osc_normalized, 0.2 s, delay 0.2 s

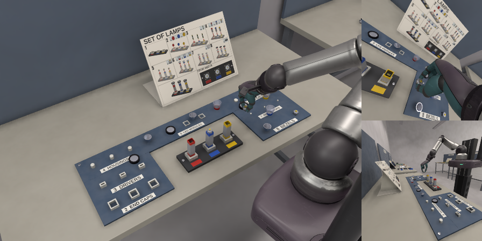R 450 -196 124, 0 0 -100, 96 -27 0, 6, tips 15 32 124, 15 61 126, 6 45 63, -10 42 56, -22 42 51. Camera -89 574 962, 55 -46 -70, -67 -75 -3

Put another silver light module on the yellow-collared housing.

[0.007, 0.114, -0.063, 0.002, 0.002, -0.008, 1.00, 0.000, 0.000, 0.000, 0.000, 0.000, 0.000, 0.000, 0.000, 0.000, 0.000, 0.000, 0.000, 0.000, 0.000, 0.000]
